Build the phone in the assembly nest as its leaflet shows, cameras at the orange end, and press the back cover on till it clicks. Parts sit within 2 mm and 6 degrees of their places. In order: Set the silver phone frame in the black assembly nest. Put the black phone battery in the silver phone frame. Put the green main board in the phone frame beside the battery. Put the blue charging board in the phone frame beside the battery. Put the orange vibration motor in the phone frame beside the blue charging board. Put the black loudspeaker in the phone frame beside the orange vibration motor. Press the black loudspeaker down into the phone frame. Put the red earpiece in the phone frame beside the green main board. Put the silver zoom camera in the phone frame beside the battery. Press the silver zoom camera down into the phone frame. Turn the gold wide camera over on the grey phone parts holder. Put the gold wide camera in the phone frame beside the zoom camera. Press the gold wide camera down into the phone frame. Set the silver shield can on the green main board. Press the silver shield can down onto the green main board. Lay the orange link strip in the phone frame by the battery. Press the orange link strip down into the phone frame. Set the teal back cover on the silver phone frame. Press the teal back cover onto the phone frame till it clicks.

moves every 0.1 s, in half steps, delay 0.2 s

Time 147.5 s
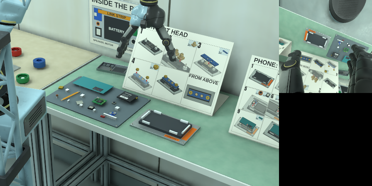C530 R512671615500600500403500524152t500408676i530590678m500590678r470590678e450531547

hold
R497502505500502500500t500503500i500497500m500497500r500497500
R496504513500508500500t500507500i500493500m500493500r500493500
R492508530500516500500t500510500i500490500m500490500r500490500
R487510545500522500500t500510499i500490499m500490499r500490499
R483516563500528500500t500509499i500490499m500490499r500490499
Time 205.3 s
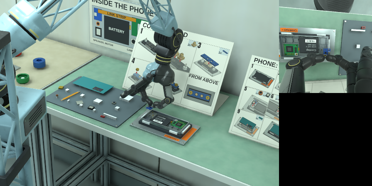C530 R521734629482597486416492553002t500486658i530616664m500511661r470611668e487574583

hold
R500502500
hold
hold
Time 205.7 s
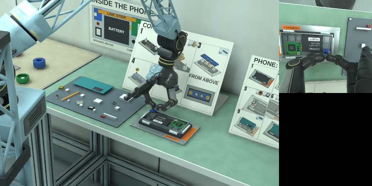C530 R523736629483598486415493553002t500486658i530616664m500511661r470611668e489577583

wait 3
R497508501499500497500
R497514501500500496500
R496516503500500496500
R498514499
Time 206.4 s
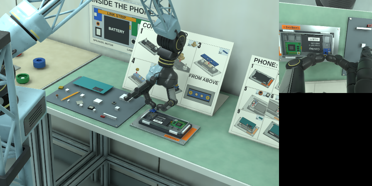C530 R523736629484598486415493553002t500486658i530616664m500511661r470611668e489577584

R498512499501500498500
R500508500
hold
R500502500m500497499r500505497
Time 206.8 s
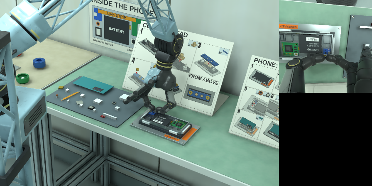C530 R522740629486598486415495553002t500486658i530616664m500511661r470611668e488578585

Rt500501500m500499500r500502499
Rt500499500m500501500r500499500
Rr500498501
Rt500498500m500502500r500497502
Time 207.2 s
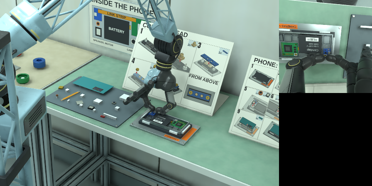C530 R522740629486598486415495553002t500486658i530616664m500511661r470613667e488578585

Rr500501500
Rt500496500m500503500
Rt500496501m500503500
Rt500496501m500503500r500499501
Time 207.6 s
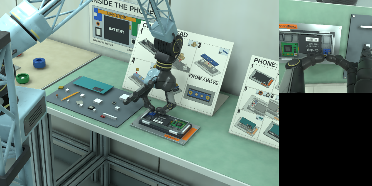C530 R522740629486598486415495553004t500485658i530616664m500512660r470611668e488578585

Rt500497501m500503501r500499500
Rt500497501
hold
Rm500503501
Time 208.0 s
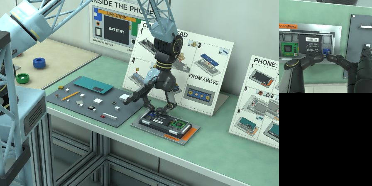C530 R522740629486598486415495553008t500482658i530616664m500514660r470611668e488578585

hold
Rt500499502m500503502r500506496
hold
hold
R500496500
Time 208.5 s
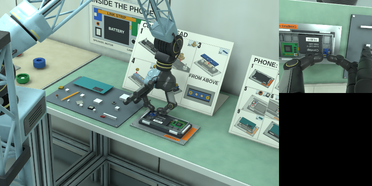C530 R522740629486598487415495553010t500481658i530616664m500514660r470606672e488578585

R500490500
R492478503t500501500m500501500r500504497
R480470506t500502499i500503498m500499499r500507495
R456472514i500505495
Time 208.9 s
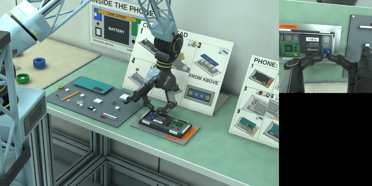C530 R522739629486598487415495553013t500480659i530616664m500516662r470609670e488578585

R432482521500502500500t500502499i500506495m500498499
R411492528501504498500i500505496r500506495
R400494532504506497500i500508493r500506495
R393496533504508497500i500505496
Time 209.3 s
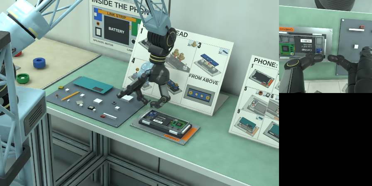C530 R514734632486598487415495553010t500482659i530617663m500516661r470615666e483572586

R392498535504508495500
R392500535504508495500r500505496
R394498536504508495500i500501499r500505496
R395498534504508497500r500505496
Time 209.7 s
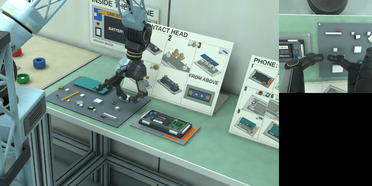C530 R496733638488599489418496557009t500483658i530624658m500515660r470618663e472566592

R393500533504508497500r500504496
R392500535504508495500
R391500534504508495500r500503497
R392500535504506495500r500503497
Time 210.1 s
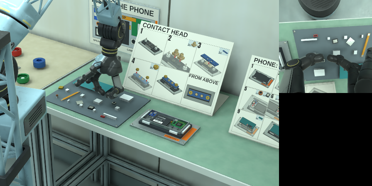C530 R471733646492599493422498562009t500483658i530625657m500515660r470622659e458562599

R393500533504506497500
R393500533504508497500e410494535
R395504534504508495500r500503497e406496535
R405508532504508495500
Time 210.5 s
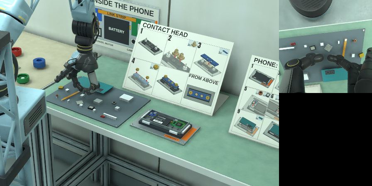C530 R451733652495600496425499566009t500483658i530625657m500515660r470621660e442559607

R422512525503508495500
R440516518503506495500r500503497
R454518513502504496500
R474516508r500503497
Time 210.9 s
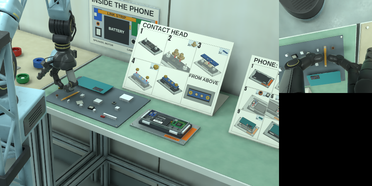C530 R429735660498600499430499571009t500483658i530625657m500515660r470619662e424559613

R492512503503502499500r500503497
R499506502r500503497
hold
hold
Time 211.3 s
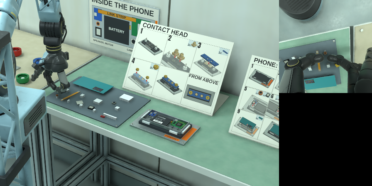C530 R423738662500600500431500572009t500483658i530625657m500515660r470618663e417562617

hold
Rr500506495
hold
hold
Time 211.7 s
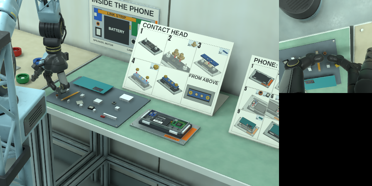C530 R423738662500600501431500573009t500483658i530625657m500515660r470616665e417562617

R503508499r500505496
R503516499r500505496
R503520499r500505496
R502518501r500504496
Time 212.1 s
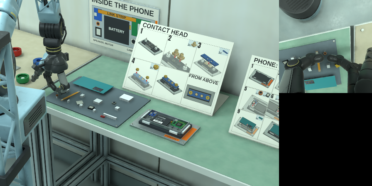C530 R423739662500600500431500573009t500483658i530625657m500515660r470620662e417562617

R500512500
R500508500
R501506498
hold
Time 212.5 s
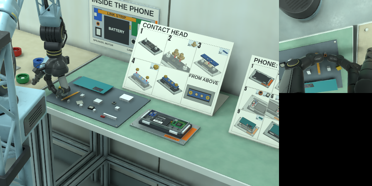C530 R423742662500600500431500573009t500483658i530625657m500515660r470624658e418565619

hold
Rt500502500m500498500
Rt500505500m500495500
Rm500495500
Rt500505500m500495500
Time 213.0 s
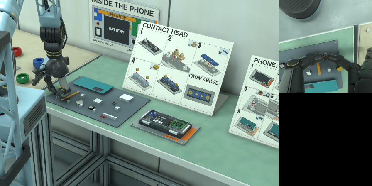C530 R423743661500600501431500573008t500483658i530625657m500514660r470624657e418565620

Rt500500499m500499499
Rt500501498i500497503m500496497r500497503
Ri500494505r500494505
Rt500503498i500494505m500496498r500493506
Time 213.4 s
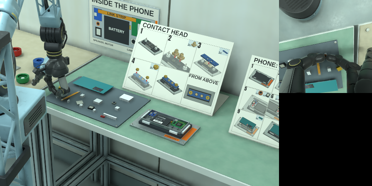C530 R423743661500600501431500573002t500486659i530625657m500511661r470624657e418565620

Ri500495504r500492506
Ri500494504r500492506
R500494500
R500486500i500494504r500496503
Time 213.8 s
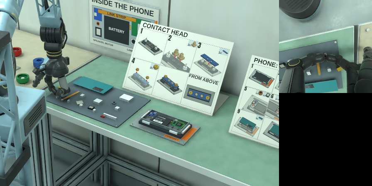C530 R423743661500600501431500573002t500486658i530619662m500511660r470618663e418565620

R503474499
R512464494
R533460487500504500500
R558464477499510502500
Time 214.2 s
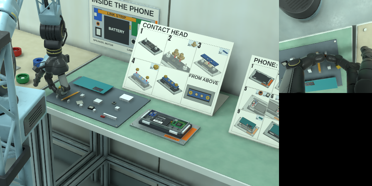C530 R424739661500600501431500573002t500486658i530612666m500511660r470611667e418563618

R583476466499516502500
R597486460500522500500i500499501r500499500
R601492460500528500500
R602496458498532499500
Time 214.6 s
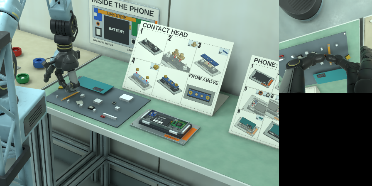C530 R437733656500600501438499578002t500486658i530612667m500511660r470611667e425558611

R603500456498532499500
R602500458500532500500
R602500458500532500500
R602500458500532500500
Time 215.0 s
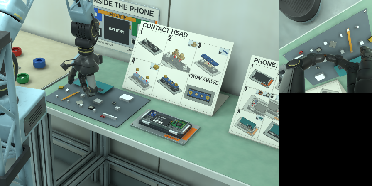C530 R458732647500600500457500590002t500486658i530611668m500511660r470610667e437556606

R602500458500532500500
R602498458500532500500e547508476
R602500458500534500500
R599500459500534500500
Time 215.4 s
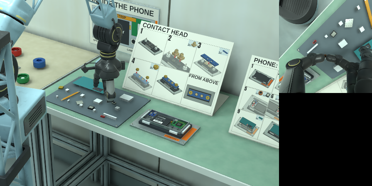C530 R479732639500600500479500598002t500486658i530611668m500511660r470610667e450557600

R604500459499532497500
R602502458498532499500
R588506465500532500500
R577508468501532498500
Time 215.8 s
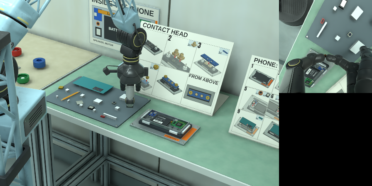C530 R501732630500600500503500600002t500486658i530611668m500511660r470610667e460559595

R559512475501526498500
R541514484500520500500
R525514490500514500500
R513508495
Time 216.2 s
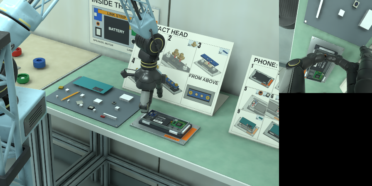C530 R515735624500600500524500597002t500486658i530611668m500511660r470610667e468563592

R503506499501502498500
hold
hold
R498498499
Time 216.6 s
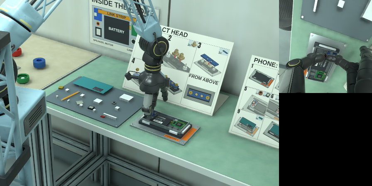C530 R518736623500600500529500596002t500486658i530611668m500511660r470610667e470565592

hold
hold
hold
R500508500
R499514502
